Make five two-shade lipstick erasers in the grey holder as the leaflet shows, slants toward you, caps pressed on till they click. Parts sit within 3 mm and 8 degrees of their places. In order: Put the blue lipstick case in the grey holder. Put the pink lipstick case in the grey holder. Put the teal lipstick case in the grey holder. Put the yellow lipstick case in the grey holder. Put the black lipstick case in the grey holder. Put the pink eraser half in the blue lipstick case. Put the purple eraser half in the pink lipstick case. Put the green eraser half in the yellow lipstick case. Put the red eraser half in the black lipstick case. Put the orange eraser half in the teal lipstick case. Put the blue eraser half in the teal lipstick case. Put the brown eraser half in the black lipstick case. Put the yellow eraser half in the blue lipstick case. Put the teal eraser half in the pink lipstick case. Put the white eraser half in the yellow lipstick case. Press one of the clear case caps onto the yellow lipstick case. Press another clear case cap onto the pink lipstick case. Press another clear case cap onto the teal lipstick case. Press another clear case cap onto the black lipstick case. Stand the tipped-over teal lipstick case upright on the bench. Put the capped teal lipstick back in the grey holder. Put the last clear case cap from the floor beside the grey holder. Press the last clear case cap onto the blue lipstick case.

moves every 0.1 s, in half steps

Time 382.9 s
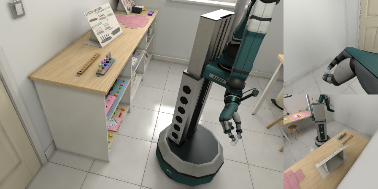C538 R597645378531563428408499460007t515530624i516562626m506544566e619532457

B458501457
B452502452
R499500502 B447503448
B443503444
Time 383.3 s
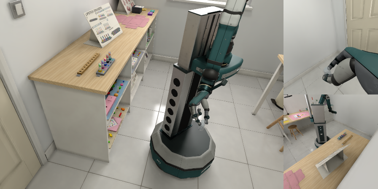C538 R566645399521563425404499473007t515530624i516562626m506544566e599532472

B438504442
R500498500500500500500 B434505438
R499498502 B431505436
B429505437
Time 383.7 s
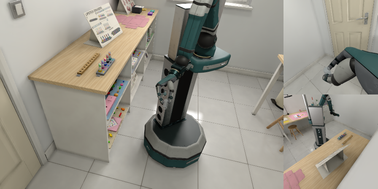C538 R529645432507563422400499490007t515530624i516562626m506544566e576532498

B427505436
B425506434
B425506435
Rt502506498 B425505437
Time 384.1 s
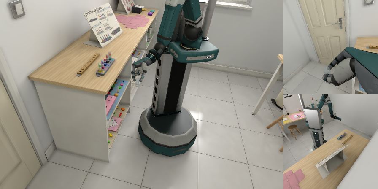C538 R500645471493563422400499508007t515530624i516562626m506544566e555532532

B426505439
B428505438
B430505440
B433505444
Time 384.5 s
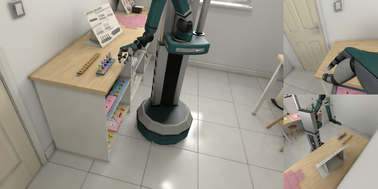C538 R474645524478563425404499528007t517530624i516562626m506544566e542532568

B436504447
B440504451
B444503453
B450503458
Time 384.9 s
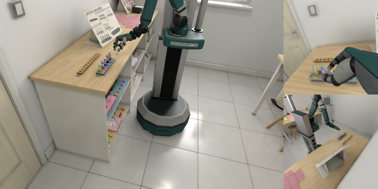C538 R462645566467563430409499542007t517530624i516562626m506544566e536532600

B456503463
B461502468
Rt499505499 B467502475
R501500498 B474502480
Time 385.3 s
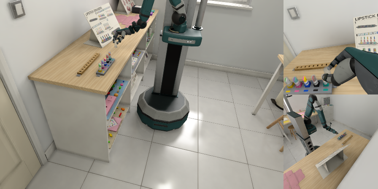C538 R458645594460563433414499551007t516530624i516562626m506544566e535532622

B481501486
B487501493
B494501497
hold
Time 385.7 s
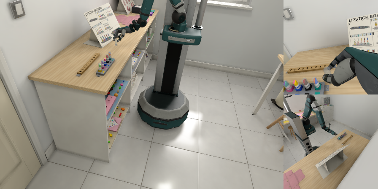C538 R458645600458563434415499553007t515530624i516562626m506544566e535532629

hold
hold
hold
R495504516501504503500 B500500500
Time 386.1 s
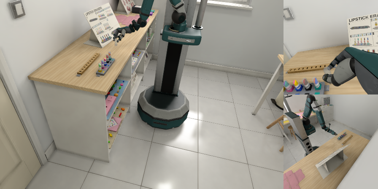C538 R458645600458563434415499553007t515530624i516562626m506544566e535532629

R490510530501506506500
R490520534501508506500
R491528532500508504500
R493534522
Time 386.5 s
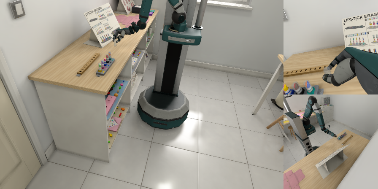C538 R456650607453561436418496557007t515530624i516562626m506544566e529536630

R497536512502502501500t501505499
R500536504
R499536502
R500538500
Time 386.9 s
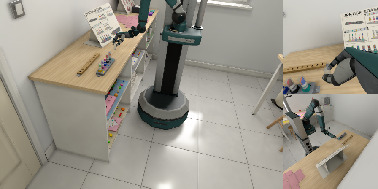C538 R455657608452561437418495557007t516530624i516562626m506544566e522541629

R500538500
R500538500
R500536500
R502534501
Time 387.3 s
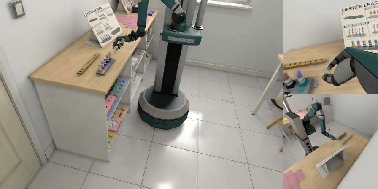C538 R455664608452561437418495557007t516530624i516562626m506544566e515548628

R502530501
R500518500
hold
hold
hold
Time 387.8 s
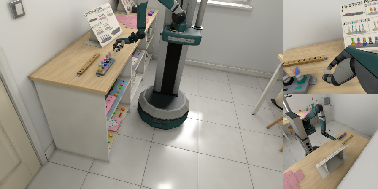C538 R456669608452561437418495557007t516530624i516562626m506544566e511552627

R499502502
R499506502499502497500
R499508502
R500506500
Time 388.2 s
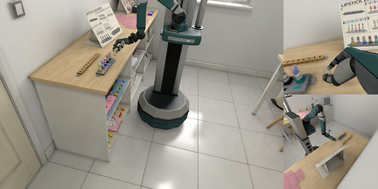C538 R455670608453562437418497558007t516530624i516562626m506544566e511553627

R500506500
R500506500
hold
R500502500
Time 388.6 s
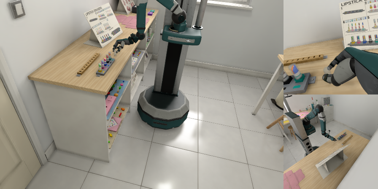C538 R455671608453562437418497558007t516530624i516562626m506544566e510554627

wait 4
R500502500
hold
R500502500
hold
hold
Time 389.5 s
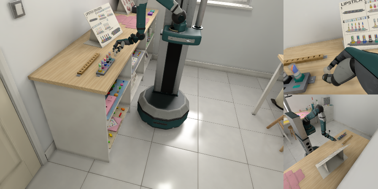C538 R455671608453562437419497558008t516530624i516562626m506544566e510554627

Rt500504499i500496499
Rt500501500i500499500
Rt500499500i500501500
R498502499t500497500i500503500
Rt500495500i500505500
Rt499490500i499510500m500499503
Rt499494500i499508500m500498504
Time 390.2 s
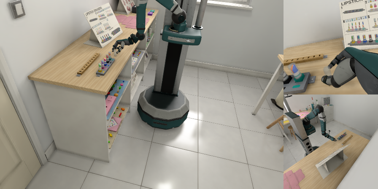C538 R455672608453562437418497558018t516523624i515570626m506543567e510554627

Rm500498504
Ri500501500m500501505
Rm500502504
R501498498m500500502
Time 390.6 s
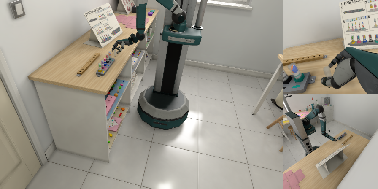C538 R455671608453562437418497558021t515521624i515572626m506543573e510554627

R501486498m500501502
R500474500
R502468501m500501501
R502464501
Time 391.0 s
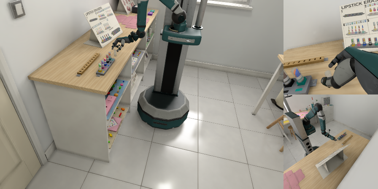C538 R455667608453562437418497558022t515521624i515572626m506544574e513550628

R500454500
R498444499
R501444498
R501452498
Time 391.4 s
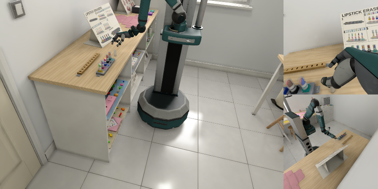C538 R455655608453562437418497558022t515521624i515572626m506544574e522541629

R500472500
R500490500
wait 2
Rt500499500i500501500m500500501
Rt500492501i501510501m499501510
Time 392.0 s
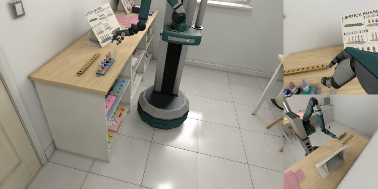C538 R455653608453562437418497558022t515521624i515572626m506544574e526538630

Rt500481502i502521501m498513534
Rt500472500i505526500m498541548
Rt500474498i504522498m499554540
Ri507514497m502549518
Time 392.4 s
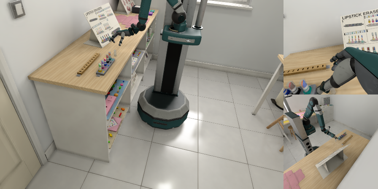C538 R455653608453562437418497558077t515495625i519599626m504577623e526538630

Rm502529502
Ri503503499m502513499
hold
R500500500501500498500t500508501i500497500m500494500
